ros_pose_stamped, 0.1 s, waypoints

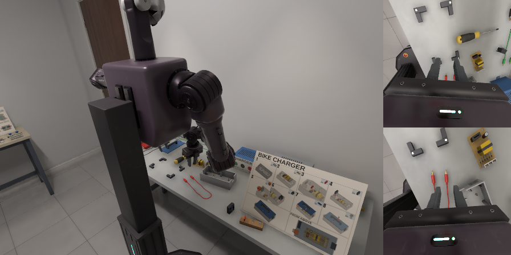R 327 130 898, 5 20 -98, 98 -20 1, 28. L 284 329 950, 21 0 -98, 94 -26 20, 30. Base. Camera -365 -637 1586, 62 67 -41, 70 -71 -9
right_pose: {position: {x: 0.3268, y: 0.1297, z: 0.8979}, orientation: {x: -0.770, y: -0.629, z: -0.084, w: 0.064}}
right_gripper: {position: 0.0282}
left_pose: {position: {x: 0.2839, y: 0.3294, z: 0.9501}, orientation: {x: 0.790, y: 0.604, z: 0.083, w: 0.065}}
left_gripper: {position: 0.0298}
base: {forward: 0.0000, left: 0.0000, turn_left: 0.000}

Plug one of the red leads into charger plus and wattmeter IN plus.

right_pose: {position: {x: 0.3267, y: 0.1389, z: 0.8574}, orientation: {x: -0.768, y: -0.633, z: -0.074, w: 0.061}}
left_pose: {position: {x: 0.2704, y: 0.3716, z: 0.9433}, orientation: {x: 0.802, y: 0.582, z: 0.131, w: 0.033}}
base: {forward: 0.0000, left: 0.0001, turn_left: 0.000}
